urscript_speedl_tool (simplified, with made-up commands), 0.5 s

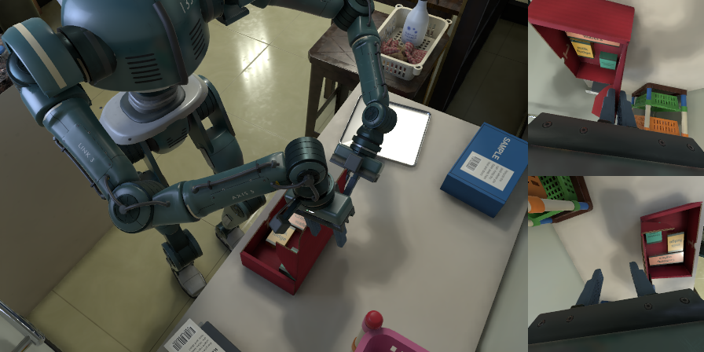R 93 737 388, 24 97 -10, -79 25 56, 46. L 140 861 542, -44 64 -63, 82 -1 -58, 6. Base. Camera 1734, -3 81 58, 100 4 0

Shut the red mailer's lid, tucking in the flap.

right: speedl(in_tool([-0.131, 0.090, 0.005, -0.02, 0.10, 0.00]), a=5)
right: rq_move(148)
left: speedl(in_tool([0.000, 0.000, 0.000, 0.00, 0.00, 0.00]), a=5)
left: rq_move(255)
set_base([0.000, 0.000, 0.000])
